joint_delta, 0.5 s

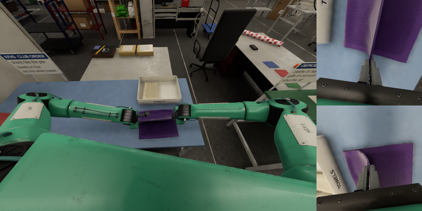R joints 71 28 -109 109 -136 63 -7, 503 -44 107, 29 15 -94, -92 -21 -32, 4. L joints 57 53 -100 127 30 -74 12, 428 216 112, 34 2 -94, -91 -26 -33, 3. Torso joints 803. Base. Head 10 55. Camera 126 14 783, 56 10 -82, 17 -98 0

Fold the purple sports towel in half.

R450519482530388501557502 L447479470504396481557503 B500500500
